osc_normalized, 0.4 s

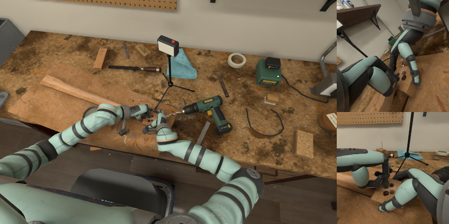R 423 -40 27, 16 69 -71, 97 -22 1, 67, tips 11 -1 105, 17 79 106, 3 79 106. L 432 -28 37, 15 -31 -94, -66 67 -33, 0, tips 18 -37 68, 15 -34 102, 5 -37 63. Base. Camera 119 -211 750, 44 12 -89, 20 -98 -4

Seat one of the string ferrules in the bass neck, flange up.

[0.000, 0.000, 0.000, 0.000, 0.000, 0.000, -0.30, 0.000, 0.000, 0.000, 0.000, 0.000, 0.000, 0.000, 0.000, 0.000, 0.001, -0.001, -0.011, 0.000, 0.000, 0.000, 1.00, 0.000, 0.000, 0.000, -0.007, -0.021, 0.003, 0.000, 0.000, 0.000, 0.000, 0.000, 0.000]
